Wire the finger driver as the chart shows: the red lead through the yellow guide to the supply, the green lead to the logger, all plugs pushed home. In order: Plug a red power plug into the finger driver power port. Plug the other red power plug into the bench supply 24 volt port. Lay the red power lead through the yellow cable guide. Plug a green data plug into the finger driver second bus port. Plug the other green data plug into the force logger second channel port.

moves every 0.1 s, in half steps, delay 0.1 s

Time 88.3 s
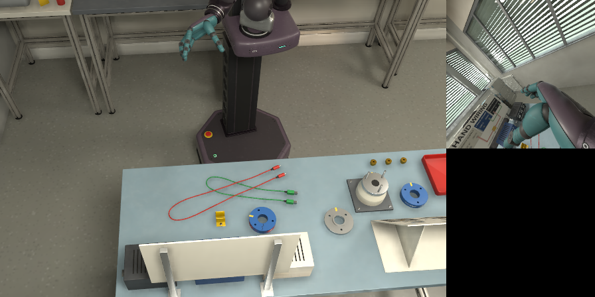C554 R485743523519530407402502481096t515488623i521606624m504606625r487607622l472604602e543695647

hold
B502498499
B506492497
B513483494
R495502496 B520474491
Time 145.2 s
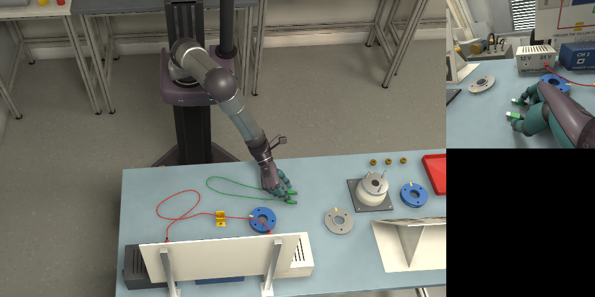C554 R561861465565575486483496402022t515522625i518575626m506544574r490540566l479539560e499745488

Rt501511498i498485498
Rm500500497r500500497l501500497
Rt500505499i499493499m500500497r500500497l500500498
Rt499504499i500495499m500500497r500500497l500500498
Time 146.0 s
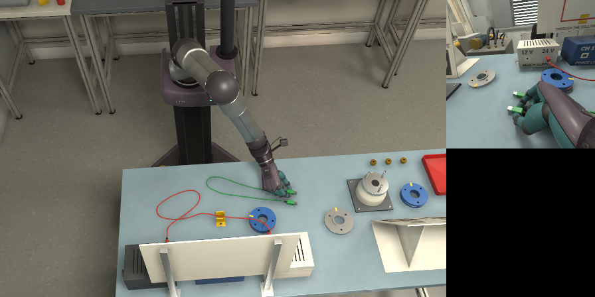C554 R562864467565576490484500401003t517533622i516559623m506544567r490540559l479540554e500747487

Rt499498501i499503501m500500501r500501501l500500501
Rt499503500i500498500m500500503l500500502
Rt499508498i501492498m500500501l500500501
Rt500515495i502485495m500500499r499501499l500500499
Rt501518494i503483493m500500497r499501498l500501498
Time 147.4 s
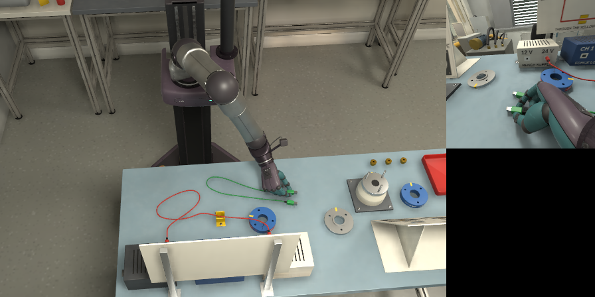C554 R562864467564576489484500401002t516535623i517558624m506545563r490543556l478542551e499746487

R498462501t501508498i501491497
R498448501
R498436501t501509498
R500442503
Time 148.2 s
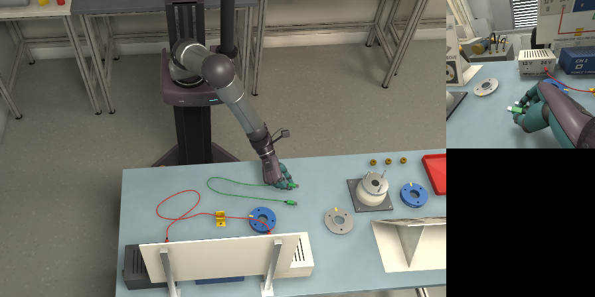C554 R562852467564576489483500401002t516535623i516558624m506545563r490543556l478542551e496735493

hold
hold
hold
R497498502
R496496501
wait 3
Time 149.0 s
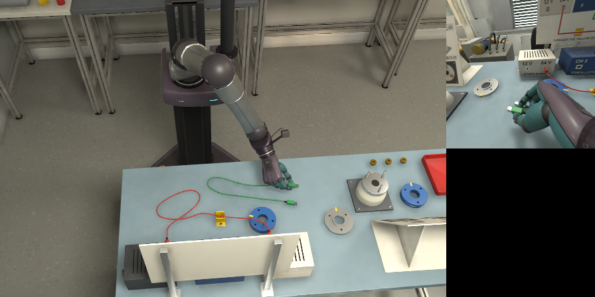C554 R562852467564576489484500401002t516535623i516558624m506545563r490543556l478542551e496734493

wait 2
R482472503
R465444503502502499500
R443412503505506494500
R427398505510510490500
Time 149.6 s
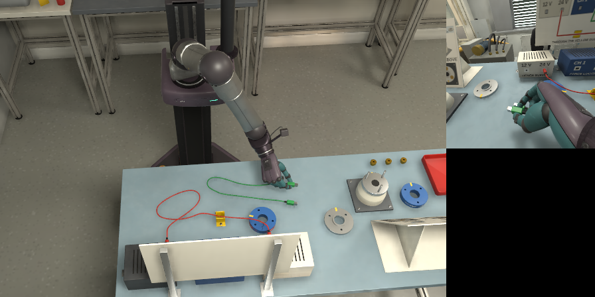C554 R560848467564576489483500401002t516535623i516558624m506545563r490543556l478542551e494731495

R416394506515516487500t502509497
R404398507517520486500
R393408508521526485500t502512496i502489496
R383422508523530484500t502514495i502486495
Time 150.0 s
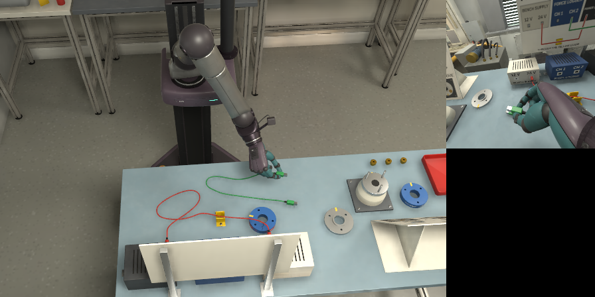C554 R547831467568572489476509403002t517535623i516558624m506545563r490543556l478542551e479714506

R377438507526534484500t502517494i503484494
R375454508526536484500t502519493i503481493
R378470508527536486500t502516494i503484494
R384480509525536487500t501513495i502486495
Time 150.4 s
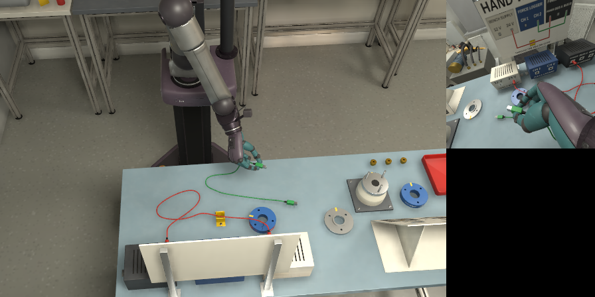C554 R527820468573567486460525412001t517536623i516558624m506545563r490543556l478542551e465702524

R390490507527538486500t501508497i502492497
R395496508527538486500i501491497
R400498508526540484500
R403500508524540485500
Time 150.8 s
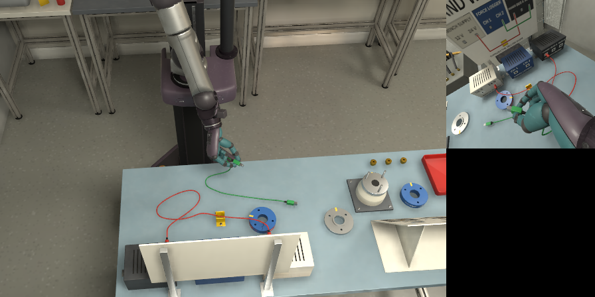C554 R507817469574563479443543430002t517535623i516558625m506545563r490543556l478542551e456698538

R407500507523540484500
R410500508523538484500
R411500507522540482500
R411500507522540482500
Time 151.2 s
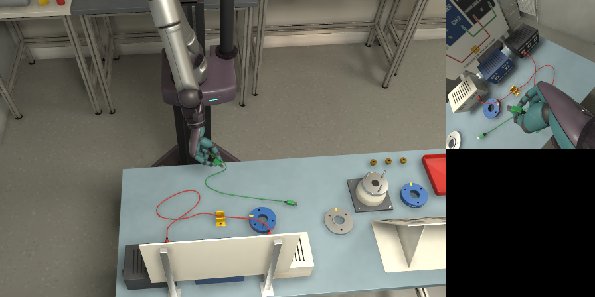C554 R491817469574560470434557451002t517535623i516558625m506545563r490543556l478542551e451697544

R414500507519540482500
R414500507518540480500
R417500508518540480500
R417500505517540478500
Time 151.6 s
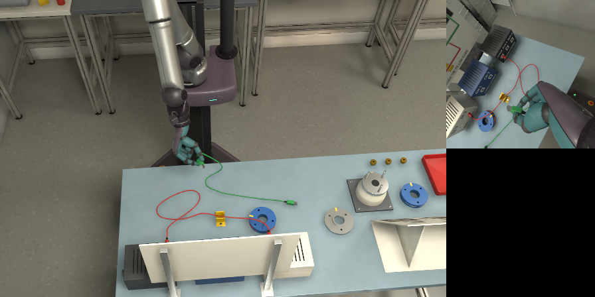C554 R478817470573556461432567471002t517535623i516558625m506545563r490543556l478542551e448697548

R418500502517540478500t500508498
R416500499515540477500
R414500493514540475500
R412502487514540475500
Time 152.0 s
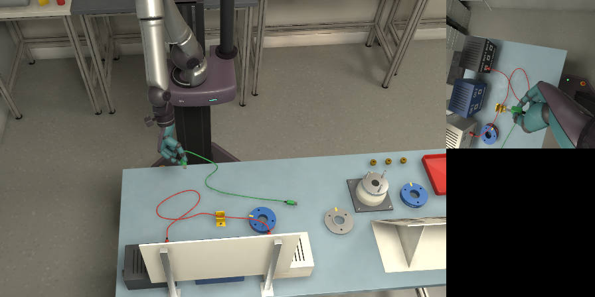C554 R465817470569552449437578494002t517535623i516558625m506545563r490543556l478542551e444698551

R410502473513538474500
R408502457512536472500e445524478
R412506432510532469500e427538459
R418514409508526467500
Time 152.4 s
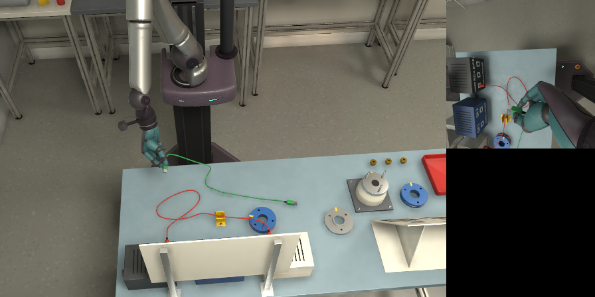C554 R449817465564546438451586513002t517535623i516558625m506545563r490543556l478542551e438700549

R429534396510520466500t500512496i502487495
R438556392512516465500t500515495i503485494
R448580402516514464500t501517494i503482493
R455598412516512464500t501520493i503480492
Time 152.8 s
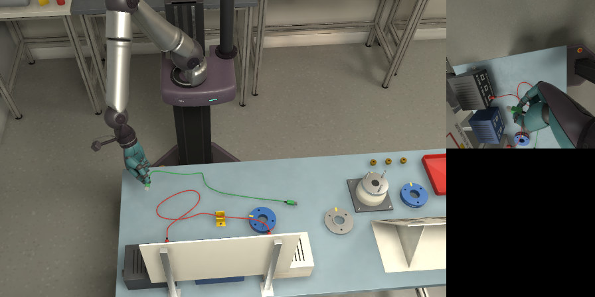C554 R437821449563537432471593524001t517535623i516558625m506545563r490543556l478542551e423711537

R460608420516508467500t502522491i504478490
R467610423514506471500t502523490i505476489
R473602421509504479500e453628420
R482590420505502487500t502522491
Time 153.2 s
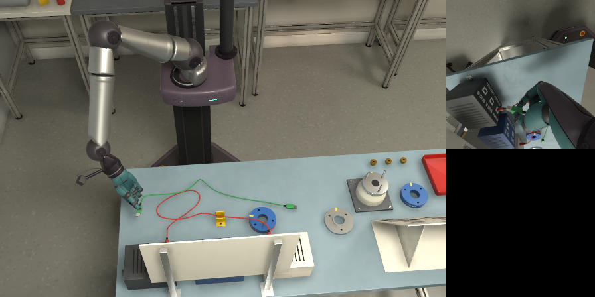C554 R429838434567530432492594534000t517536623i516558625m506545563r490543556l478542551e410731521

R491570425501502494500
R499550437
R504528458
hold
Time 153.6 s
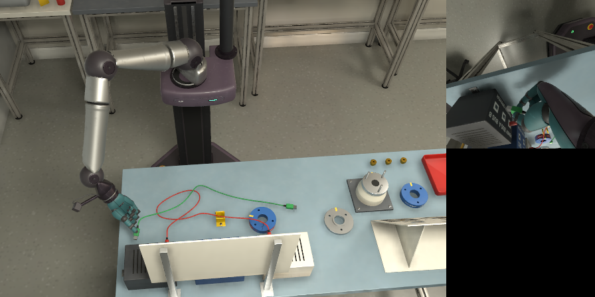C554 R427852421568528432498593536000t517536623i516558625m506545563r490543556l478542551e407748509

Rt501515494i503483493
Rt500508498i502490497
hold
hold
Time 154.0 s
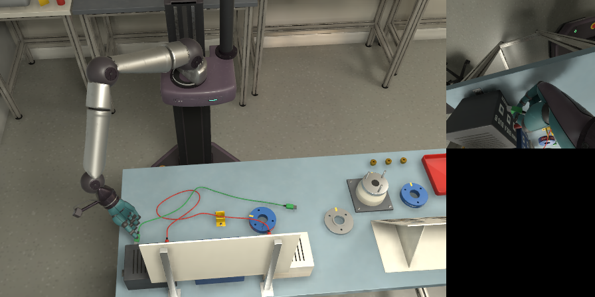C554 R427853418568528432498593536001t516536623i516558625m506545563r490543556l478542551e408750507

hold
hold
R504498502
hold
hold
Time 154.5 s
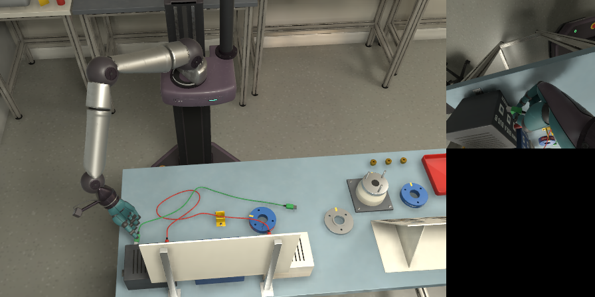C554 R428853418567528432498593536002t516535624i516558625m506545563r490543556l478542551e408750507

hold
hold
R499500498499502498500t501510496
R498500494498506497500t501512496i501488496
R496502491497508495500
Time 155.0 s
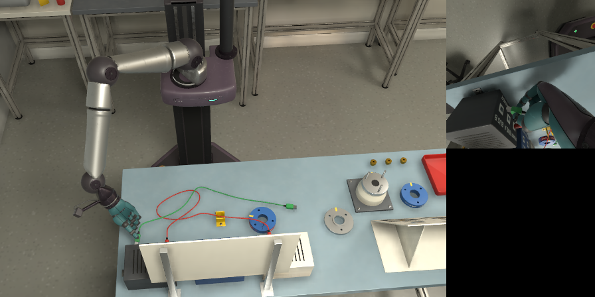C554 R428853418567527431498593535002t516535624i516558625m506545563r490543556l478542551e408751507

R497502490497508495500
R497500490
R501498492
R508496494
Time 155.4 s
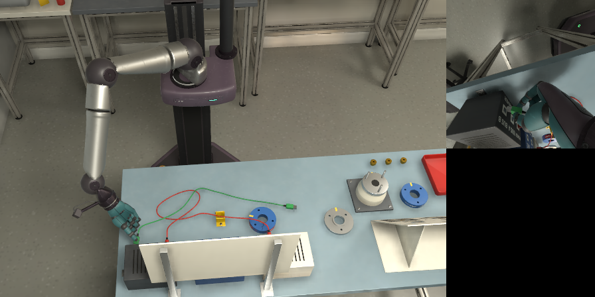C554 R427854416565525428502594534001t516535624i516558625m506545563r490543556l478542551e407752507

R513494498
R510494497
R507494495500498500500
R497498492500488500500
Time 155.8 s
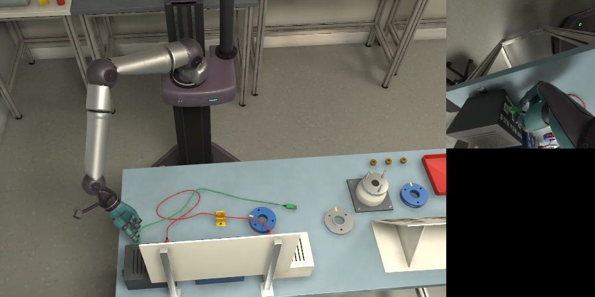C554 R428853415565524428502594534001t516535624i516558625m506545563r490543556l478542551e407752507

R491502487500476500500t502512496i503486495
R487506482500468500500t502515495i503483493
R488506479500466500500t502518494i503480492
R491504484500474500500t504521492i504478490
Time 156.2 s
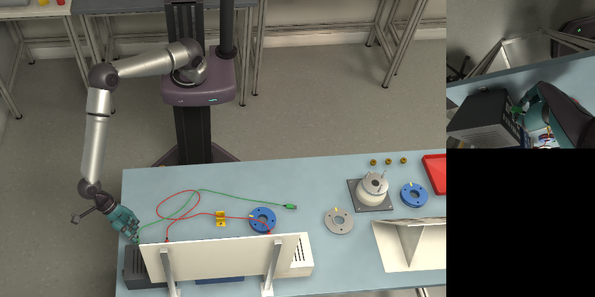C554 R427854413574525437498594534001t515536624i516558625m506545563r490543556l478542551e409758503

R494502492t505523491i505476489
Rt506525489i505473487
hold
hold
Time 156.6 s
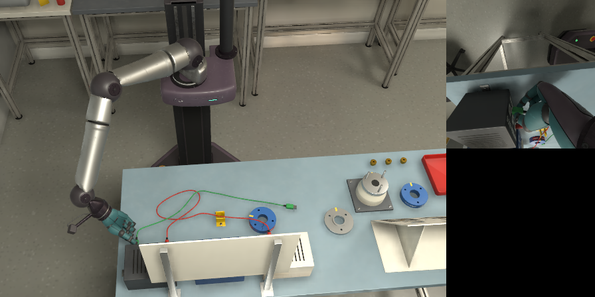C554 R426855412579525445495594534000t514537623i516558625m506545563r490543556l478542551e409761501

hold
R499496496
R500498490498498501500t507523491
R502498486498496501500
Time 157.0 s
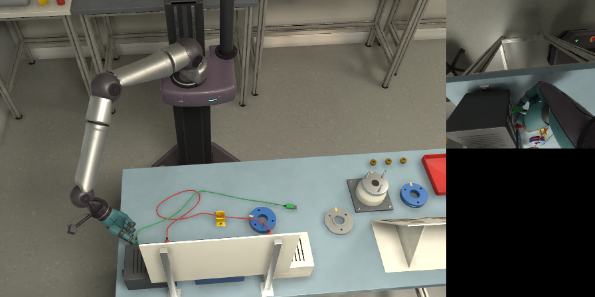C554 R426855412580525445495594534000t514538623i517559626m506545563r490543556l478542551e409761501

R504498482
R505498479
R504496478t509522490
R501496477t511521491
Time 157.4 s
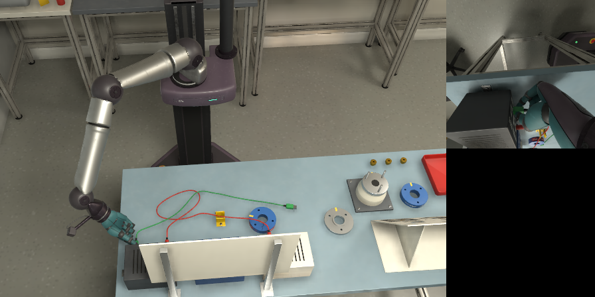C554 R426855411581525446494594534000t512539623i517560626m506545563r490543556l478542551e410763500

R502496479
R504496482
Rt506522490
hold
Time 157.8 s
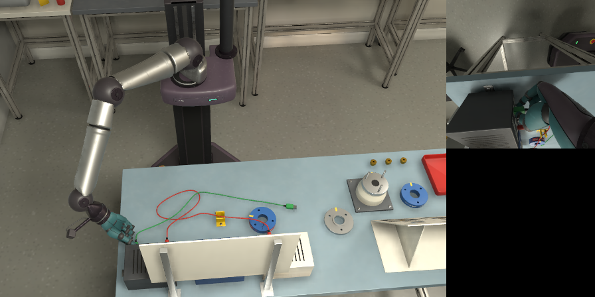C554 R426855410581525447494594535000t511539622i517560626m506545563r490543556l478542551e411765499

hold
hold
hold
R507496495t505510497i501484495
R506496501t501500500i500499500
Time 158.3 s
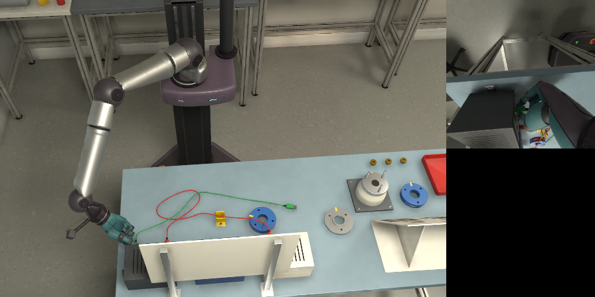C554 R426855409581525446494594535000t508541621i517560626m506545563r490543556l478542551e411765498

R505494504t500498500i500502500
R507492503499500498500t501496500i501503499
R505492504t502491501i500506499m500500502r500499502l500499501
R499490506t504489502i499505499m500497504r500498504l500500503
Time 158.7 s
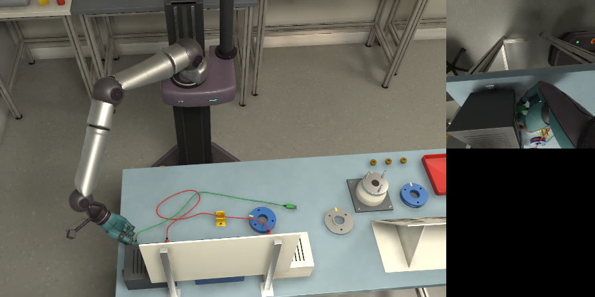C554 R426855409580525446494594534001t508539622i516564626m506545563r490543556l478542551e411764499

R474486516t505491502m500500506r500499503l500499504
R449476524t506492503i499500500m500500506r500499506
R438456530499500506500t506493502i499498500m500500506l501498504
R445438529501498512500t503498501i500496500m500500505r500499505
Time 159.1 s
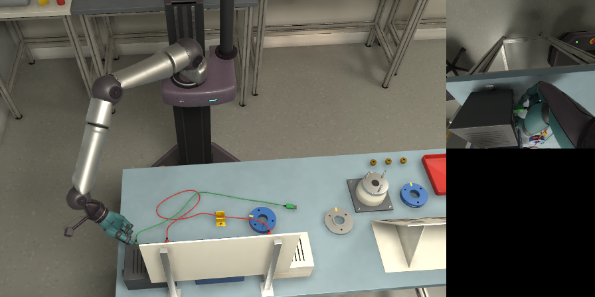C554 R423853411581524446495594534014t513528624i515571626m506544569r490541561l478541555e409763500

R466442522500494524500t500501500m500500502r500500502l501499503
R485460510499490537500m500500502r500500502
R498478504497488544500l500500502
R503486500496486547500
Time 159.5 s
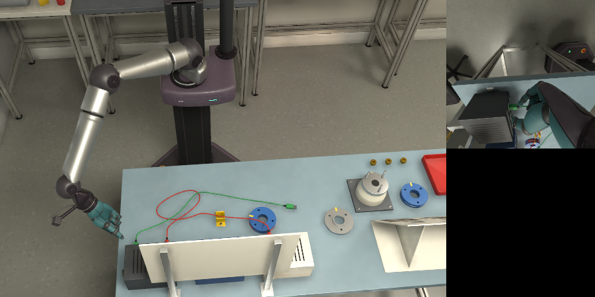C554 R415844414578536449480592533014t515526625i515567626m507543573r490540566l479539559e412750503

R501488502494486546500e544440496
R501488502492484547500e544444496
R501488502491484546500
R504488502491482546500
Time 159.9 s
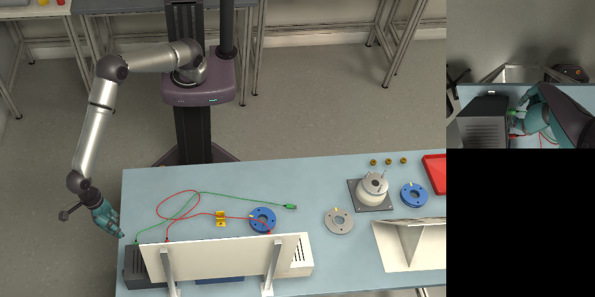C554 R415843414571552453456586528013t515527625i515567626m507543574r490540566l478539560e417743502

R504490502488482545500
R504490502487480544500
R504490502485478540500
R502490503483476539500
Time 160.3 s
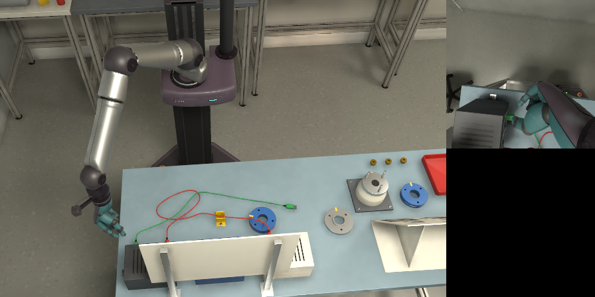C554 R415843415561566456433572517013t515527625i515567626m507543574r490540566l478539560e426734502

R502492503483474539500
R502492503482472537500
R501494504481470536500
R501494504479468532500
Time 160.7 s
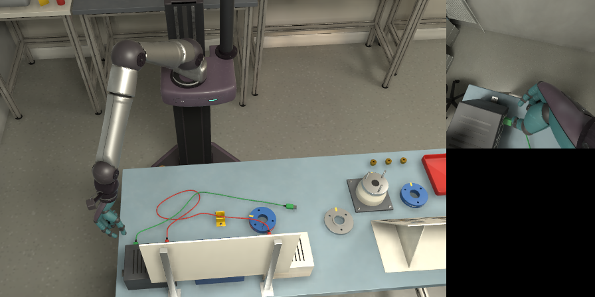C554 R415842415551575458416554496013t515527625i515567626m507543574r490540566l478539560e433728502

R501494504478468531500
R501494504477466526500
R499498506477464523500
R496502505478462521500
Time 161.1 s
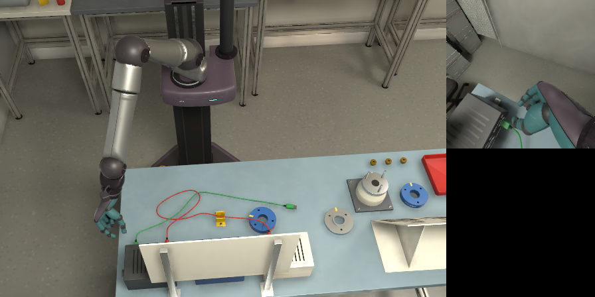C554 R415841415546578457411539477013t515527625i515567626m507543574r490540566l478539560e434726503

R496504505476460517500
R498506504476460515500
R498506504477458512500
R500504503477458509500
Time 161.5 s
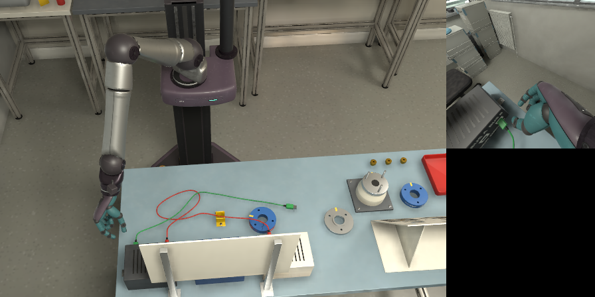C554 R414842416547577458416525452013t515527625i515567626m507543574r490540566l478539560e425728508

R498504501480456507500
R500504500481454504500
R497504500481454504500
R497504500482454503500
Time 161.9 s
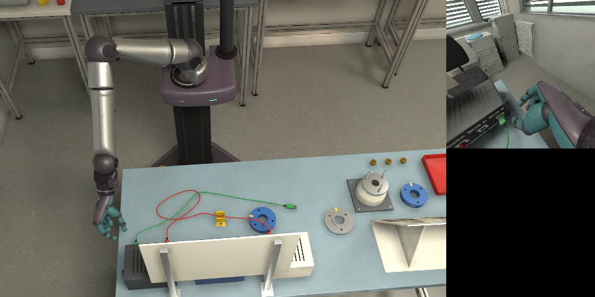C554 R415843416554575462430515430013t515527625i515567626m507543574r490540566l478539560e405740519

R493500497482454503500e397706608
R493500497487454502500
R493500500488452504500
R496502501491452504500
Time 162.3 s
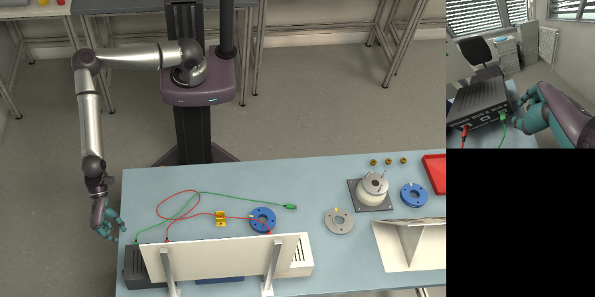C554 R415844415561573471451506413013t515527625i515567626m507543574r490540566l478539560e386770536

R500504500492450506500
R502508499495452506500
R504516499496460505500e517562468
R506524498498470504500e517550473
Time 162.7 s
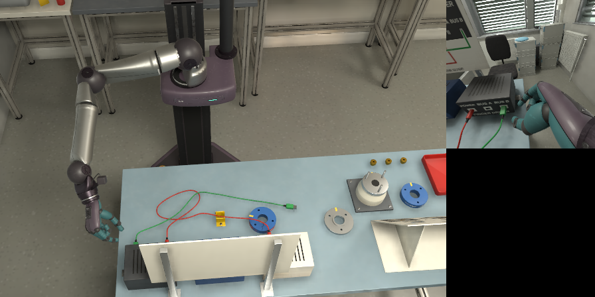C554 R414845415565574485477501403013t515527625i515567626m507543574r490540566l478539560e385791537

R504522499
hold
hold
R502498503
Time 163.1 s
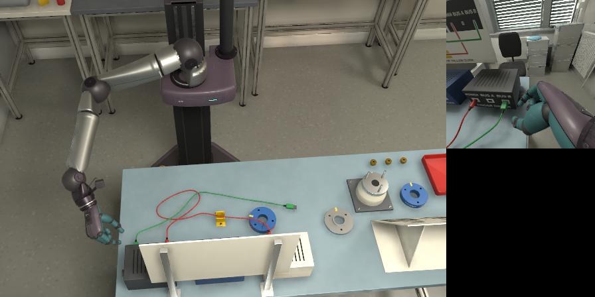C554 R414849415566575493490500401013t515527625i515567626m507543574r490540566l478539560e388798534

hold
hold
R508476521498500501500
R519452540
R542432563497502500500
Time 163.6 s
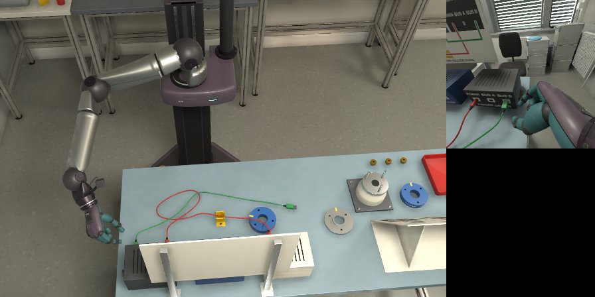C554 R415847417565575493490500401013t515527625i515567626m507543574r490540566l478539560e387797534

R567430573499502496500
R594440570503502493500e482442557
R611456563509502491500
R626472553512504489500
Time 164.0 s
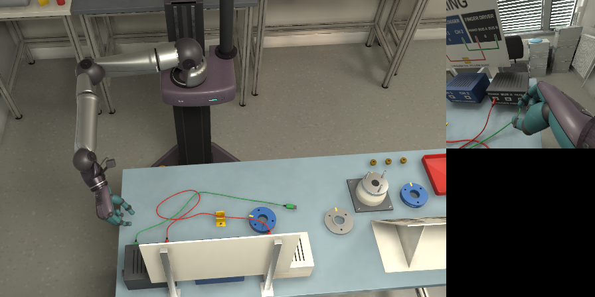C554 R426836428567574492488500401013t515527625i515567626m507543574r490540566l478539560e383787546

R631484546516506488500
R635492541517506490500e510406473
R637496537519508492500e522390452
R639498536517510493500
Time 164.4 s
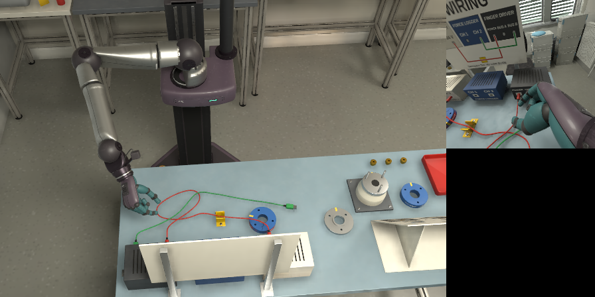C554 R448833435571571496485509402013t515527625i515567626m507543574r490540566l478539560e383774546

R640500535517510496500
R642502537516510498500
R640502538514510502500
R640500538511510505500
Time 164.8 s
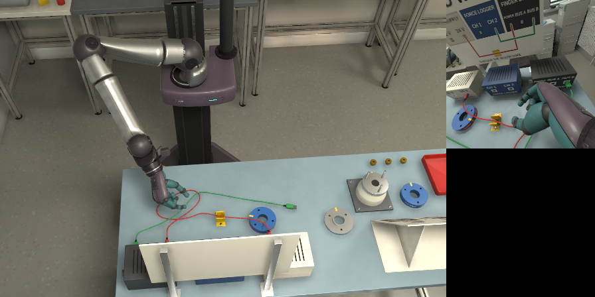C554 R474834442572569499480520404013t515527625i515567626m507543574r490540566l478539560e400740526

R636496536506508505500e723342395
R635494534500506507500e724382419
R635494534496504508500e713416441
R636496536491502511500e703442458
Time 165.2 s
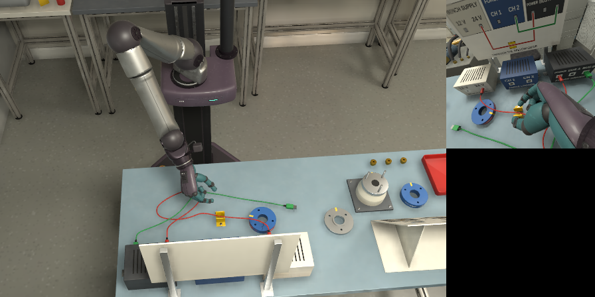C554 R497834448570572498475522406013t515527625i515567626m507543574r490540566l478539560e437717511

R639500536488500511500e687464473
R637506537484496509500e670484480
R636512536483494507500e654502481
R636520536482492506500
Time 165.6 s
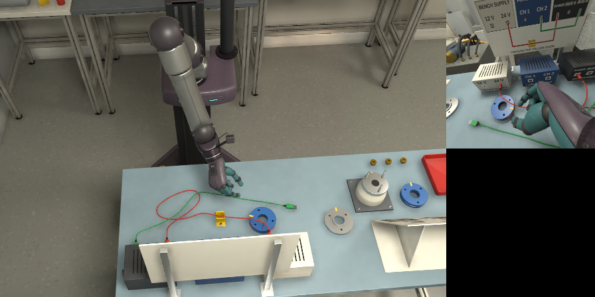C554 R517835453566575494475514404013t515527625i515567626m507543574r490540566l478539560e460713507

R632530534482490506500
R622544531482488503500
R609554525485488503500
R587556522
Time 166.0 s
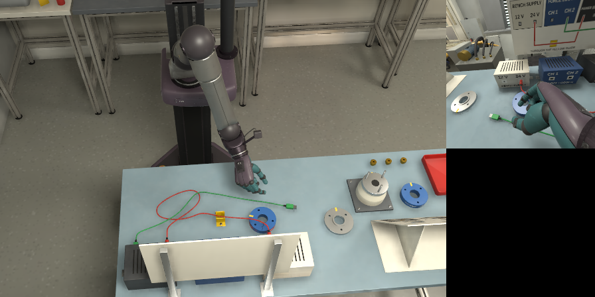C554 R539840458565576490480504402013t515527625i515567626m507543574r490540566l478539560e482717503

R565550515
R536534509497498500500
R516516506
R502504503499500498500
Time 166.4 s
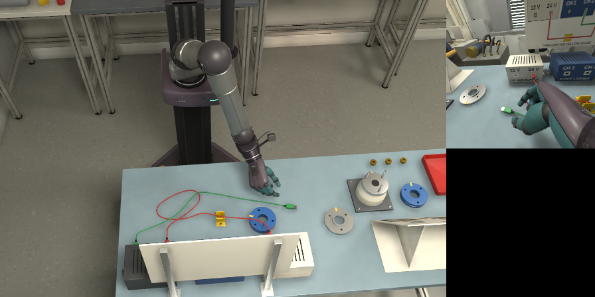C554 R549848460564576489483500401013t515527625i515567626m507543574r490540566l478539560e494726498

hold
hold
R498498501
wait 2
R496496501
R494496499
hold
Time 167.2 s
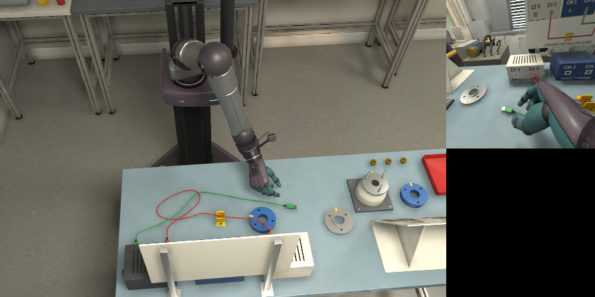C554 R550848460565575489483500401013t515527625i515567626m507543574r490540566l478539560e494727497

hold
hold
R516516488
R536532474500498500500
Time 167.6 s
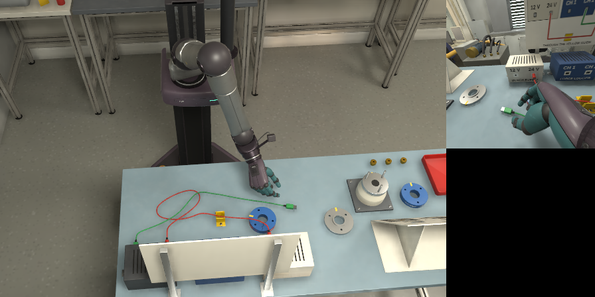C554 R549848459565575489483500401013t515527625i515567626m507543574r490540566l478539560e494727497

R550546467
R548548468500498500500
R535544477500498500500
R524540485
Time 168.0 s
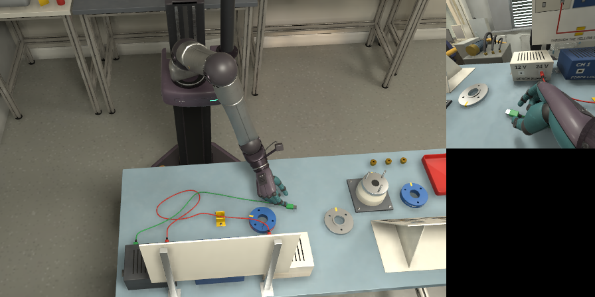C554 R557856454565576490484500401013t515527625i515567626m507543574r490540566l478539560e498734494

R512532496
R505524504
R501518512
R500516514
